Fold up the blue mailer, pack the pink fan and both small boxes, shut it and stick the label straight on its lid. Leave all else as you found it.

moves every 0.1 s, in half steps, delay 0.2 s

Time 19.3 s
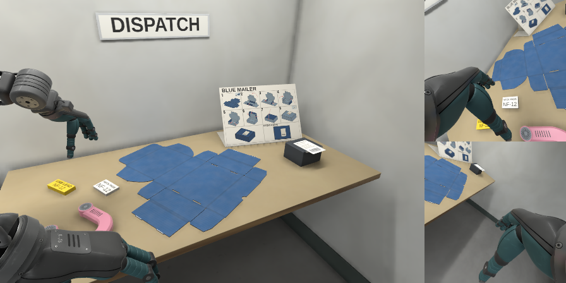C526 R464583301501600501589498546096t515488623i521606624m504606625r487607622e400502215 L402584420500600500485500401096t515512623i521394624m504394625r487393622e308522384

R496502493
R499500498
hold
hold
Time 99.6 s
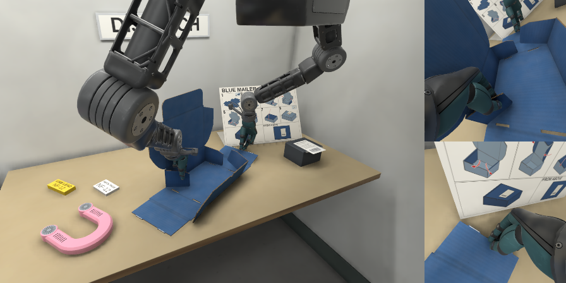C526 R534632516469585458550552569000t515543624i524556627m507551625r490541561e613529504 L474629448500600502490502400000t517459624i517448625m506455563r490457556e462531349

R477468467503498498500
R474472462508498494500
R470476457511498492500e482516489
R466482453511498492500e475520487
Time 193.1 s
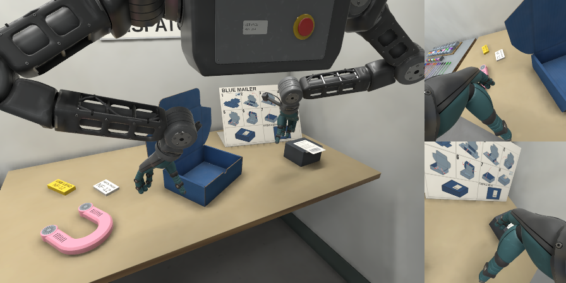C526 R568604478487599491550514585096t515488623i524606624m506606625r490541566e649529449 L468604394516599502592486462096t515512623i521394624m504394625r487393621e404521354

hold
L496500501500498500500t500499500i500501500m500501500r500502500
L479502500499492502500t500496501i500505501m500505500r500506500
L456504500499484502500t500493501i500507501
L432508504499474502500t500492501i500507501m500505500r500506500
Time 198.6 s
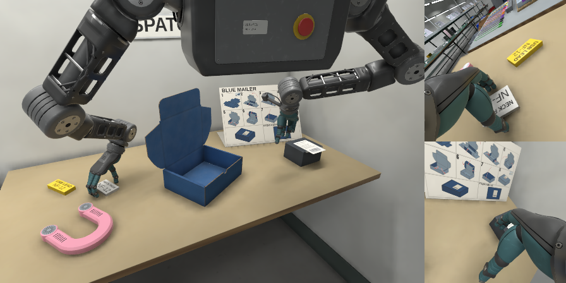C526 R568604478487599491550514585096t515488623i524606624m506606625r490541566e649529449 L401640445500600500559500581076t515497625i521408626m504405625r487403621e409547389

Lt500495500
Lt500499500i500499500
Lt500497500i500501500m500503500r500508500
Lt500494500i500503500m500504500
hold
Lt500493500i500503500m500504500r500503500
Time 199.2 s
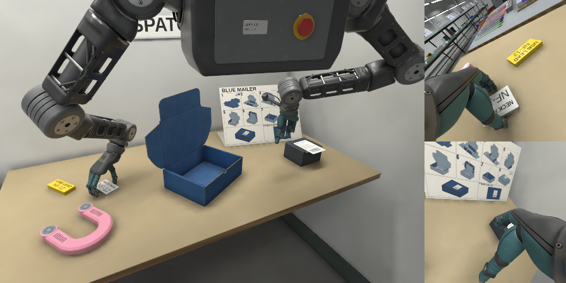C526 R568604478487599491550514585096t515488623i524606624m506606625r490541566e649529449 L401640445500600500559500581071t515494625i521410626m504407626r487408621e409547388

Lt500493499i500503499m500504499r500503500
Lt500493499i500504499m500504499r500503500
Lt500493499i500505499m500505499r500505500
Lt500491499i500507500m500507500r500507500
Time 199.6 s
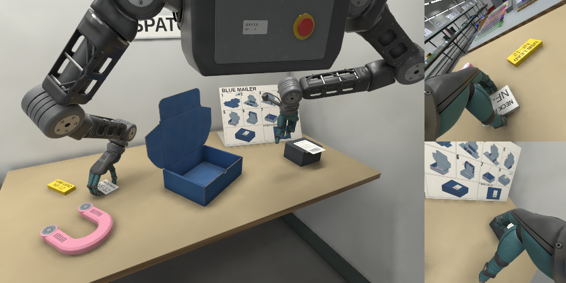C526 R568604478487599491550514585096t515488623i524606624m506606625r490541566e649529449 L401640445500600500559500581058t515487625i521415626m504413625r488413621e409547388

Lt500491499i500507500m500507500r500508500
Lt501491499i500507499m500506500r500504500
Lt500489499i500507499r500501500
L500500500
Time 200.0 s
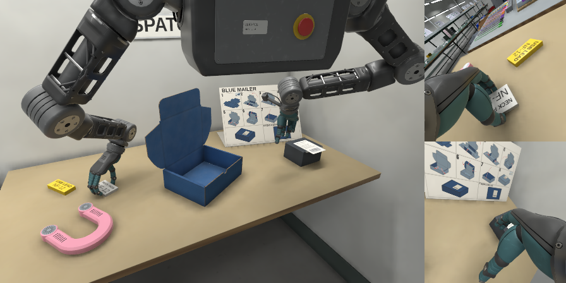C526 R568604478487599491550514585096t515488623i524606624m506606625r490541566e649529449 L401640445500600500559500581052t515486624i521419626m504418625r487419621e409547388

Lr500501500
hold
L499500502
hold
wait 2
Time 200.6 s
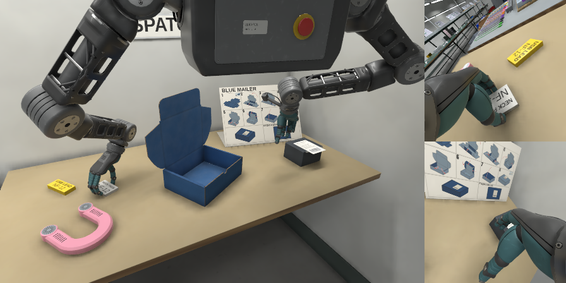C526 R568604478487599491550514585096t515488623i524606624m506606625r490541566e649529449 L401640445500600500559500581051t515486624i521420625m504419625r487419621e409547389

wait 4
L500476500
L500448500
L498420499
L499404496
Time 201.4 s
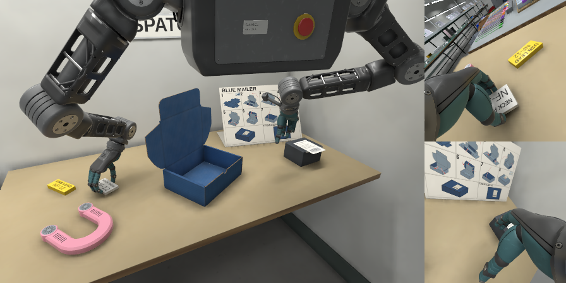C526 R568604478487599491550514585096t515488623i524606624m506606625r490541566e649529449 L401634445500600500559500581051t515486624i521420625m504419625r487419621e407545387

L496408476500506500500e458442465
L491428450500512500500e453424454
L487460420500520500500e453408445
L492486402498524499500e456398450
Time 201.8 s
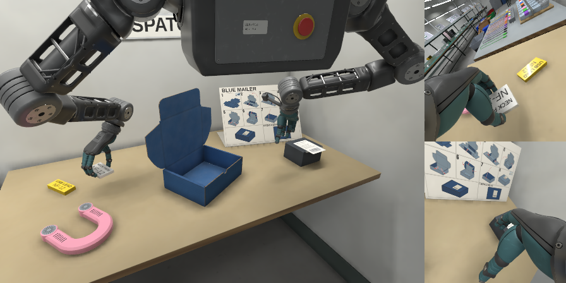C526 R568604478487599491550514585096t515488623i524606624m506606625r490541566e650529449 L400615440500600500563500578051t515486624i521420625m504419625r487419621e399532379

L519498403498528499500
L549500416500530500500
L574502427500528500500
L584500436498526499500
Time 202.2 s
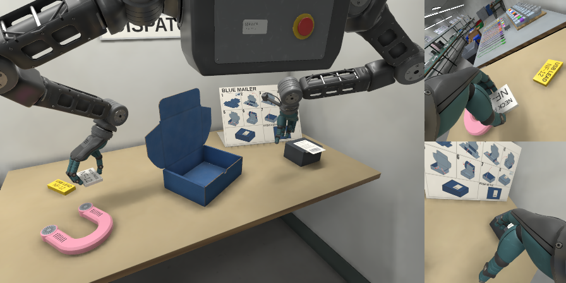C526 R568604478487599491550515585096t515488623i524606624m506606625r490541566e649529449 L404613419500600500577500563051t515486624i521420625m504419625r487419621e391513371

L590500440498526499500
L590500438500526500500
L590500438500526500500
L590500440500526500500e538532453
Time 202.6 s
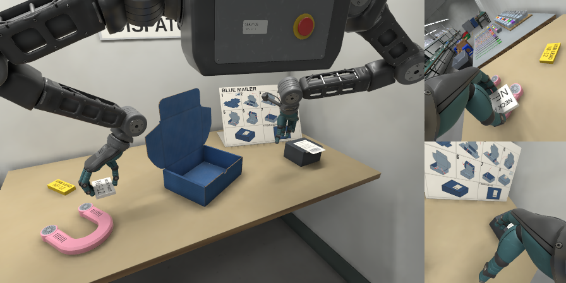C526 R568604478487599491550514585096t515488623i524606624m506606625r490541566e649529449 L423613406500600500588500547051t515486624i521420625m504419625r487419621e394515366

L590500440500526500500e546532448
L590502446498528499500e548534453
L588500489500530500500e565548454
L584500534500530500500e584562451
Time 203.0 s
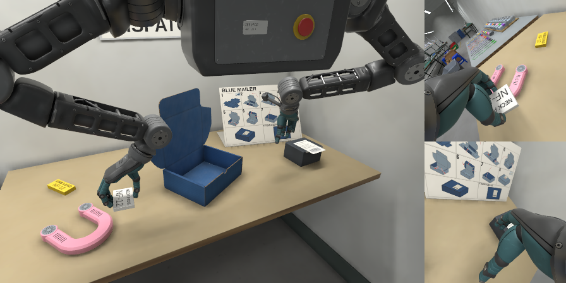C526 R568604478487599491550514585096t515488623i524606624m506606625r490541566e649529449 L442613393500600499596500528051t515486624i521420625m504419625r487419621e403522356

L575500565500528500500e591566463
L564500582500526500500e588568483
L559498591500526500500e581568502
L559498591500528500500e585564507
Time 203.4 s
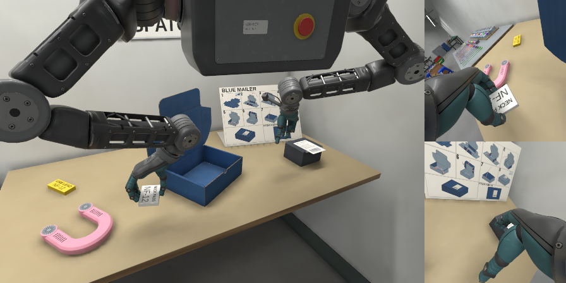C526 R568604478487599491550514585096t515488623i524606624m506606625r490541566e649529449 L459613405500600499600500507051t515486624i521420625m504419625r487419621e422536348

L562500590500528500500e594556506
L561500588501526498500e586552520
L560498590501526498500
L558498591500526500500
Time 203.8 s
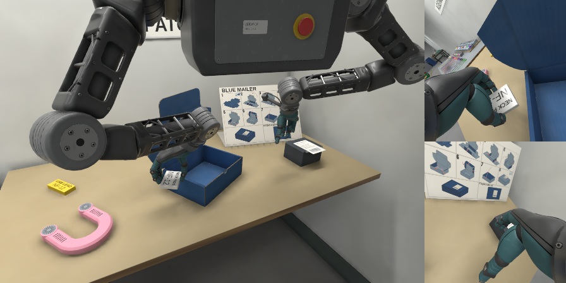C526 R568604478487599491550514585096t515488623i524606624m506606625r490541566e649529449 L472612424500600499599500487051t515486624i521420625m504419625r487419621e441549351

L558498589502526501500
L561498588501526498500
L561498588501528498500
L559500591500528500500e532534578
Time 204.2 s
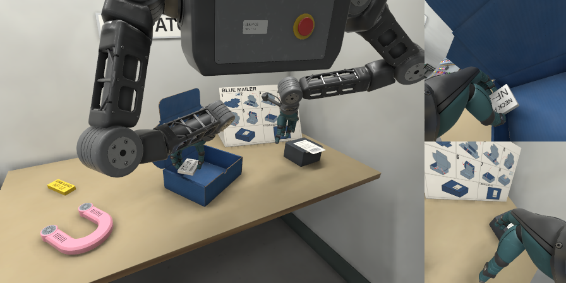C526 R568604478487599491550514585096t515488623i524606624m506606625r490541566e649529449 L485612444500600499594500467051t515486624i521420625m504419625r487419621e451560365

L560500590500526500500e534528580
L557502587501524498500e533522574
L538528573501520498500e521514558
L516558554500514500500e508508544
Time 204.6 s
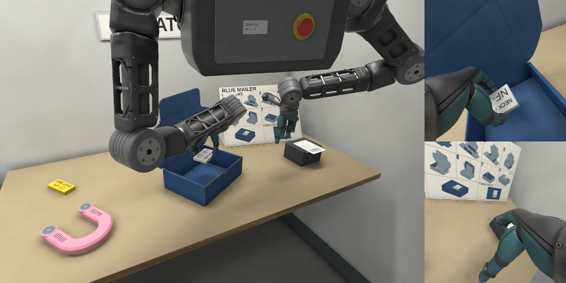C526 R568604478487599491550514585096t515488623i524606624m506606625r490541566e649529449 L498612464500600499586500449051t515486624i521420625m504419625r487419621e459566382

L502584530
L499596510502502499500
L498582499
L499556498
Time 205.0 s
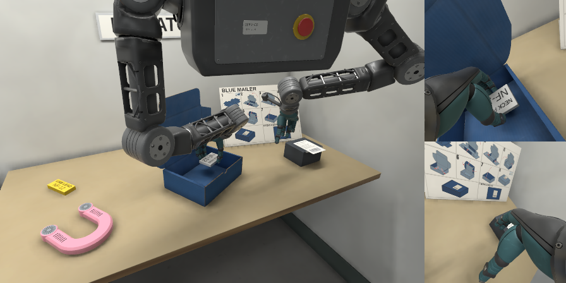C526 R568604478487599491550514585096t515488623i524606624m506606625r490541566e649529449 L500631471500600500582500443051t515486624i521420625m504419625r487419621e462567389

L500528500500500500500
hold
L499500498
L499500498t501488499i500505500
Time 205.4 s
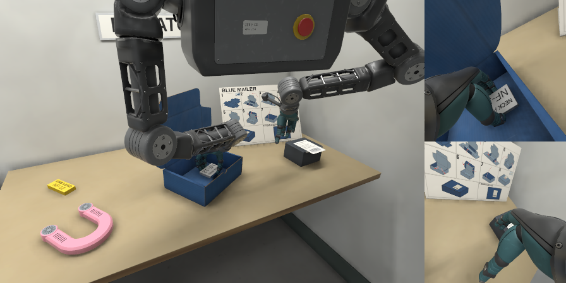C526 R568604478487599491550514585096t515488623i524606624m506606625r490541566e649529449 L500637471500600500582500443051t515486624i521420625m504419625r487419621e463567390

hold
hold
hold
hold
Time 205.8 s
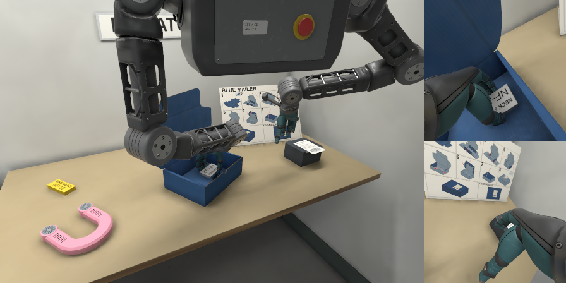C526 R568604478487599491550514585096t515488623i524606624m506606625r490541566e649529449 L500637471500600500582500443051t516485625i521419625m504419625r487419621e462567390

L500502500
L500506500
L500510500
L500510500
L499510502
L500500500t500490498i500507499m500504499
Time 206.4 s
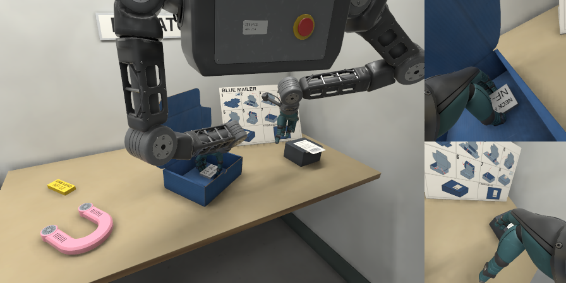C526 R568604478487599491550514585096t515488623i524606624m506606625r490541566e649529449 L500638471500600500582500443051t516485625i521419625m504419625r487419621e463567390

hold
hold
hold
Lt500488499i500505500r501501500
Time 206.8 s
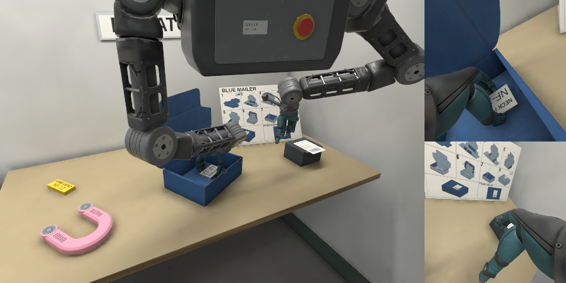C526 R568604478487599491550514585096t515488623i524606624m506606625r490541566e649529449 L500638471500600500582500443051t515486624i521420625m504419625r487419621e463567390

hold
hold
hold
hold
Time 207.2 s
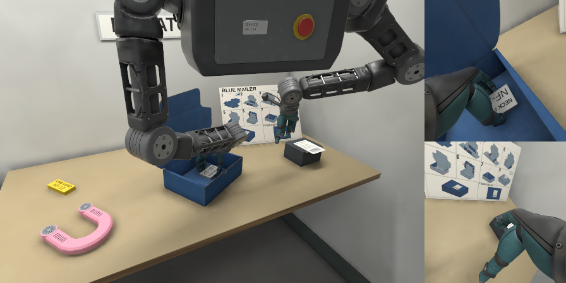C526 R568604478487599491550514585096t515488623i524606624m506606625r490541566e649529449 L500638471500600500582500443052t515486625i521419625m504419625r488419622e463567390

Lt500493500i500504500m500503500r500501500
Lt500498500i500501500m500501500r500501500
Lt500501500i500498500m500498500r500498500
Lt500503500i500496500m500496500r500496500
Lt500507500i500493500m500493500r500493500
Lt500508500i500494500m500494500
Lt500505500i500497500m500497500
hold
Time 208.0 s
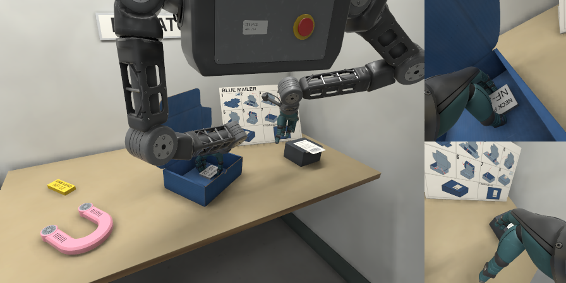C526 R568604478487599491550514585096t515488623i524606624m506606625r490541566e649529449 L500638471500600500582500443065t515492625i521412626m504412625r488412622e463567390

L500492500
L500470500
L500446500
L500420500
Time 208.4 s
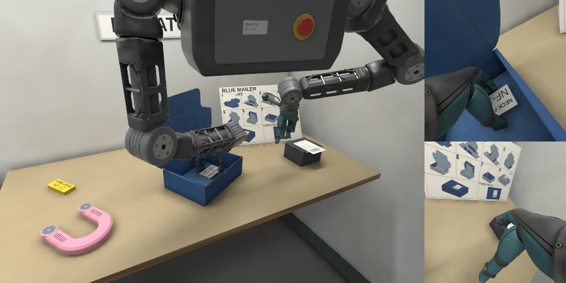C526 R568604478487599491550514585096t515488623i524606624m506606625r490541566e649529449 L500635471500600500582500443068t515494625i521412625m503412625r488412622e462567389

L496408493500498500500t500504500i500497500m501497500r500497500
L481418470500492500500e481496472
L466442445500484500500t500503500
L451472424500478500500m500499500
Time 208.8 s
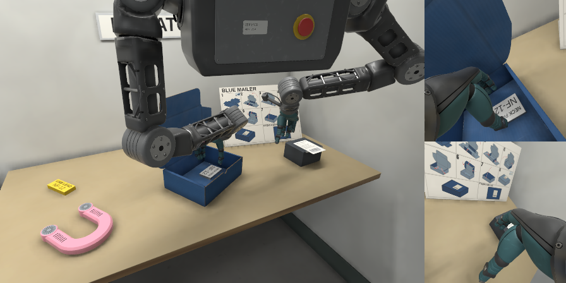C526 R568604478487599491550514585096t515488623i524606624m506606625r490541566e650529449 L499619470500600500583500444071t515496625i521410626m504410625r488410622e460567385

L446494412500476500500
L442500409499476502500
L444500412499476502500e461468431
L444502412500476500500
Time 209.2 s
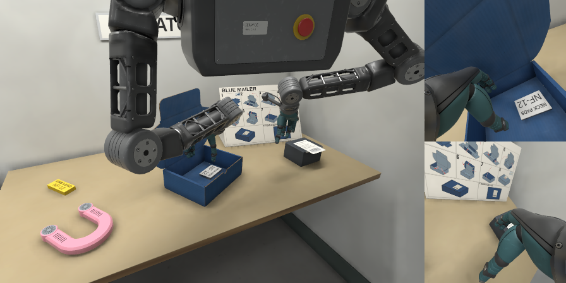C526 R568604478487599491550514585096t515488623i524606624m506606625r490541566e650529449 L489614453501600500591500458074t515498625i521409626m504409625r488409622e453562369

L444502412500474500500
L444502412499474502500
L444500412499476502500
L444500412500476500500e456442444
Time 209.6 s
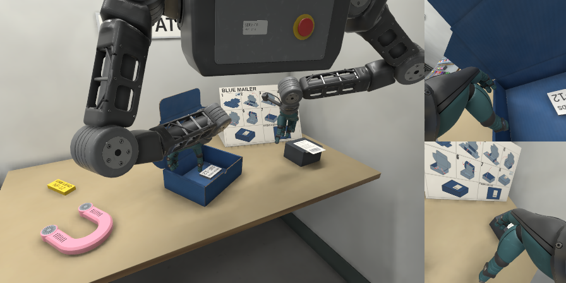C526 R568604478487599491550515585096t515488623i524606624m506606625r490541566e650529449 L476614434501600500597500476074t515498625i521409626m504409625r488409622e445553354

L442500411500476500500
L441500413499476502500
L444500412499476502500
L444502412500476500500
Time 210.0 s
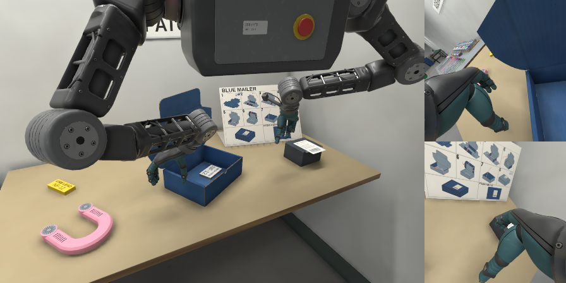C526 R568604478487599491550515585096t515488623i524606624m506606625r490541566e650529449 L462614412500600501600500497074t515498625i521409626m504409625r488409622e435539342

L440500417500474500500e456428473
L430500432500472500500e455434483
L420500461500472500500e462450495
L413500505498472499500e471478506
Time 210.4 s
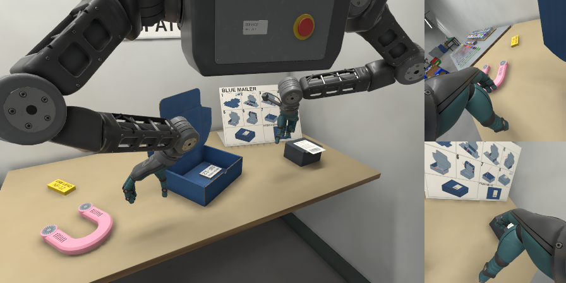C526 R568604478487599491550514585096t515488623i524606624m506606625r490541566e650529449 L451614396500600501599500514074t515498625i521409626m504409625r488409622e426523335

L411498542498474501500e481506515
L411498558499474502500e488522520
L411500558500474500500e490526522
L412500556500476500500e492532527
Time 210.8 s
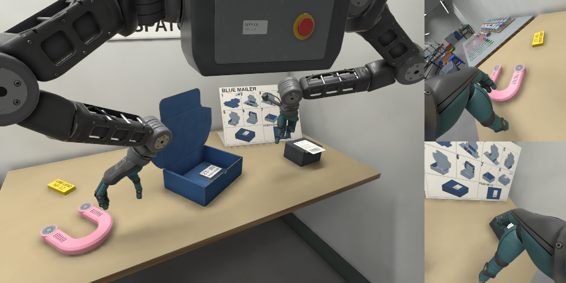C526 R568604478487599491550514585096t515488623i524606624m506606625r490541566e650529449 L430614400500600500593500536074t515498625i521409626m504409625r488409622e421522338

L412498556500476500500e491536531
L413498557500476500500e492540537
L412498556499476502500e490542543
L412500556499476502500e488542551
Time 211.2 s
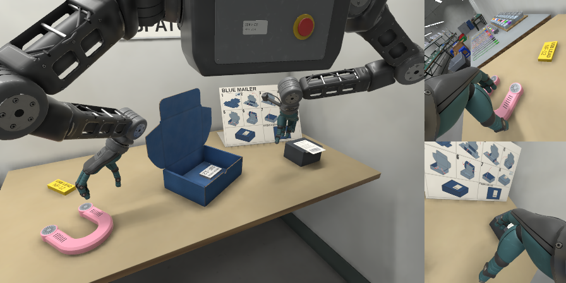C526 R568604478487599491550514585096t515488623i524606624m506606625r490541566e650529449 L410614412501600500585499553074t515498625i521409626m504409625r488409622e419529344

L412500556500474500500e484542556
L412498556500474500500e483538560
L412498556500476500500e482536565
L412498556502476501500e480532571
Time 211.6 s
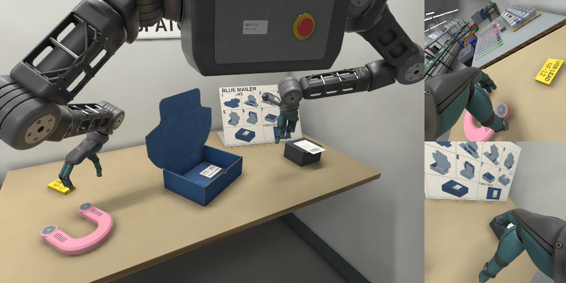C526 R568604478487599491550514585096t515488623i524606624m506606625r490541566e649529449 L391614425500600500573500568074t515498625i521409626m504409625r488409622e416538356

L412498556502476501500e480528578
L412498556499476502500e479522583
L413504557499476502500
L416512553500476500500
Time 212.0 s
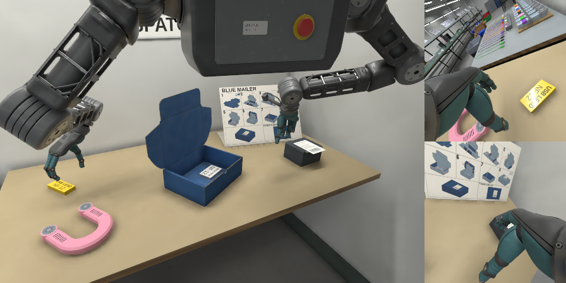C526 R568604478487599491550514585096t515488623i524606624m506606625r490541566e649529449 L374614436501600500561499579074t515498625i521409626m504409625r488409622e411544373

L431524545500480500500
L462536525
L488538507
L501526496
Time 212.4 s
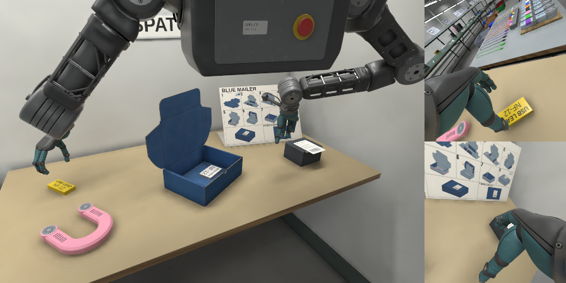C526 R568604478487599491550514585096t515488623i524606624m506606625r490541566e649529449 L357619447501600500548500588074t515498625i521409626m504409625r488409622e409547391

hold
hold
hold
hold
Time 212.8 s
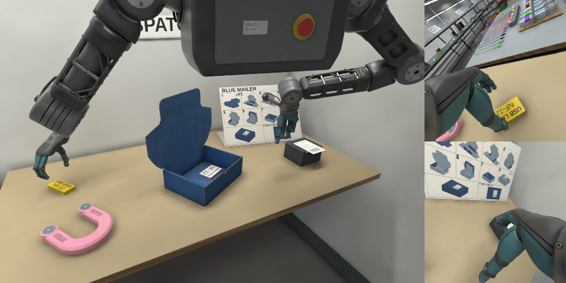C526 R568604478487599491550514585096t515488623i524606624m506606625r490541566e649529449 L357622447500600500548500588074t515498625i521409626m504409625r488409622e410548392

hold
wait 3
L501512498500498500500
L503524497
L505536497
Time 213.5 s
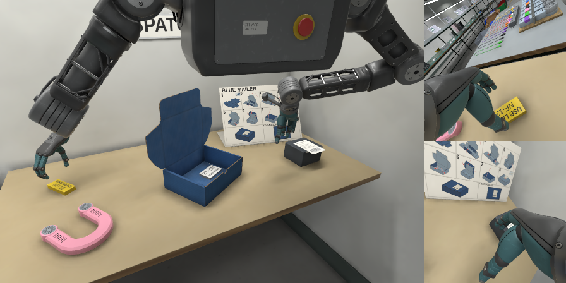C526 R568604478487599491550514585096t515488623i524606624m506606625r490541566e649529449 L357622446500600500548500588074t515498625i521409626m504409625r488409622e410548392

L505546495500498500500
L505550497
L502546499
L500536500
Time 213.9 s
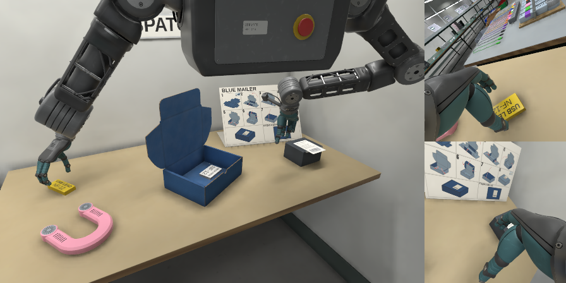C526 R568604478487599491550514585096t515488623i524606624m506606625r490541566e650529449 L358632445500600500546500589074t515498625i521409626m504409625r488409622e413551396

L500526500
L500514500
hold
hold
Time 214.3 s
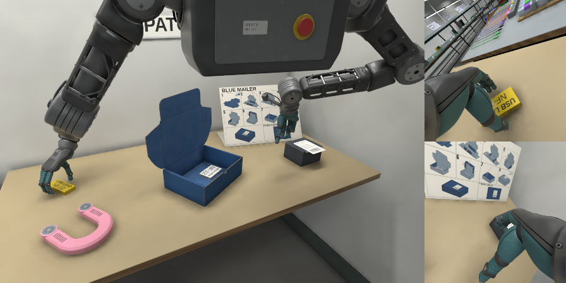C526 R568604478487599491550514585096t515488623i524606624m506606625r490541566e649529449 L358638445500600500546500589074t515498625i521409626m504409625r488409622e414552399

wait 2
L500502500
L500506500
L500510500
L500510500
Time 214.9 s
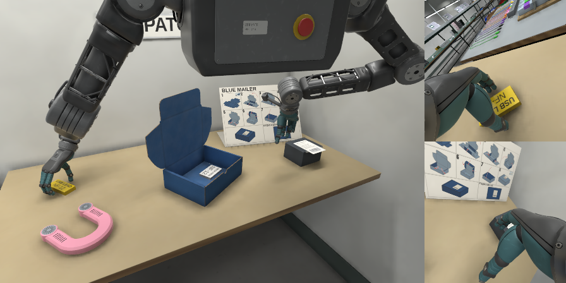C526 R568604478487599491550514585096t515488623i524606624m506606625r490541566e649529449 L358639445500600500546500589074t515498625i521409626m504409625r488409622e414552399

L500510500
L500500500
Lm500500501
hold
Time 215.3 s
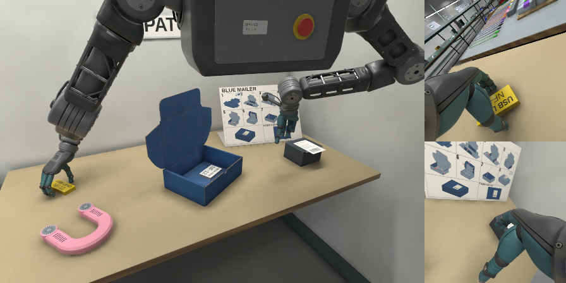C526 R568604478487599491550514585096t515488623i524606624m506606625r490541566e649529449 L358640445500600500546500589074t515498625i521409626m504408625r488409622e415552400

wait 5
Lt500496500i500504500m500505500r500505500
hold
Lt500496500i500504500r500505500
Lt500496500i500504500m500505500r499505500
Lt500496500i500505500m500505500r499505500
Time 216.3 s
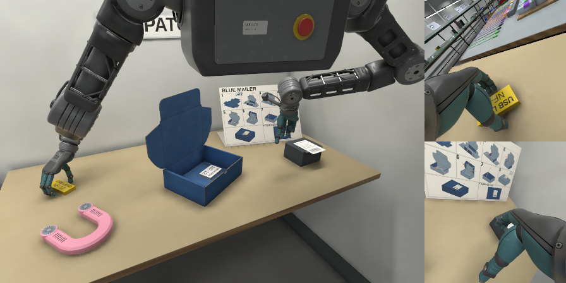C526 R568604478487599491550514585096t515488623i524606624m506606625r490541566e649529449 L358640445500600500546500589068t515495625i521412625m504411625r488413622e415552400

Lt500496500m500505500r500505500
Lt500496500i500505500m500505500r500505500
Lt500496500i500505500m500505500r500505500
Lt500496500i500505500m500505500r500505500
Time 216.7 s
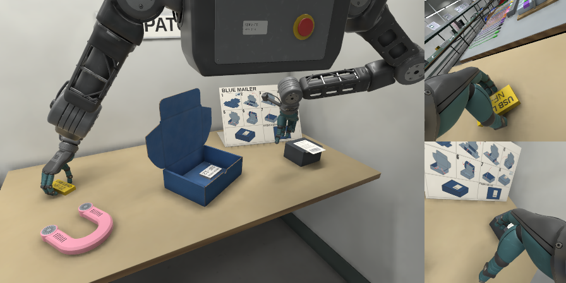C526 R568604478487599491550514585096t515488623i524606624m506606625r490541566e650529449 L358640445500600500546500589060t515491625i521417625m504415625r487419622e415552400

Lt500496500i500505500m500505500r500505500
Lt500496500i500505500m500505500r500505500
Lt500495500i500505500m500505500r500505500
Lt500495500i500505500m500505500r500505500
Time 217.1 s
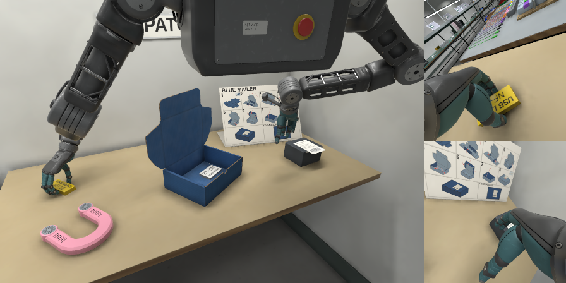C526 R568604478487599491550514585096t515488623i524606624m506606625r490541566e650529449 L358640445500600500546500589051t515488625i521424626m504420626r487425622e415552400

Lt500495500i500506500m500505500r500505500
Lt500499500i500506500m500505500r501500500
Li500501500m500505500r500499500
L502502501m500505500
